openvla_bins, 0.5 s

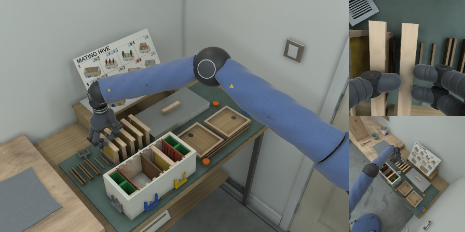R -290 111 1492, 1 75 66, -73 46 -51, 13, tips 0 -19 158, 15 17 160, -15 16 160. Base. Camera 1189, -1 -75 -66

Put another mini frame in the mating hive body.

128 122 123 128 128 128 0 128 129 128 128 127 128 128 127 128 128 128 128
